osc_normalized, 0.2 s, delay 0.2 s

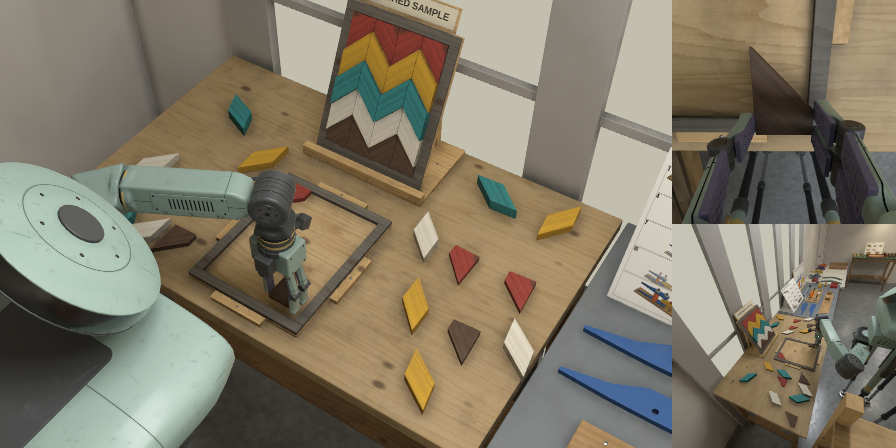R 517 10 920, 0 0 -100, 0 -100 0, 54. Base. Camera -202 -659 2177, 54 40 -74, 57 -82 -3

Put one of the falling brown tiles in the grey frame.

[-0.002, 0.000, -0.056, 0.000, 0.000, 0.000, 0.20, 0.000, 0.000, 0.000]
